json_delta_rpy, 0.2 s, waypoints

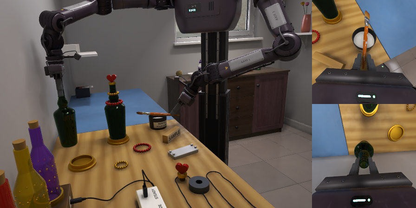R 569 -474 237, 0 -1 -100, 71 70 0, 26. L 224 -118 81, 15 -60 -78, -97 -25 0, 17. Base. Camera 1203 327 429, -84 -47 -27, -47 88 -6

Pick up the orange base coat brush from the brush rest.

{"right": {"position": {"x": -0.1, "y": 0.0, "z": 0.0}, "grip": 0.00}, "left": {"position": {"x": -0.1, "y": 0.0, "z": -0.1}, "rotation": {"roll": -0.1, "pitch": -0.1, "yaw": 0.0}, "grip": 0.20}, "base": {"forward": 0.0, "left": 0.1, "turn_left": 0.0}}
